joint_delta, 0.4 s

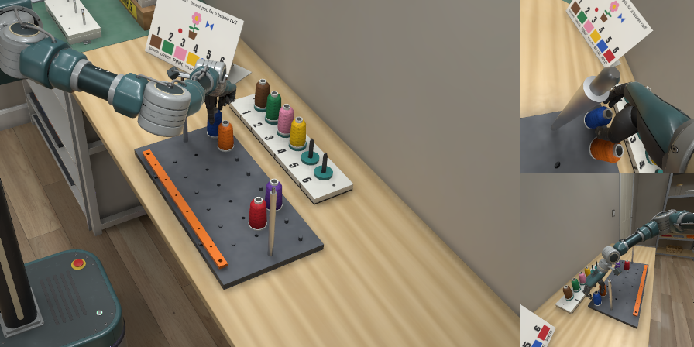R joints 78 52 -102 101 79 -34 0, 533 -110 893, -2 0 -100, 62 78 -1, 50, tips 15 14 125, 24 79 126, 7 79 125, -10 40 66, -21 39 59. Torso joints 750. Base. Camera -129 -1621 2140, 35 66 -67, 89 -45 2

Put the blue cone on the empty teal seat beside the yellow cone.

R489496499493492510500501t500500500i500500500r500500499l500500500 B500500500
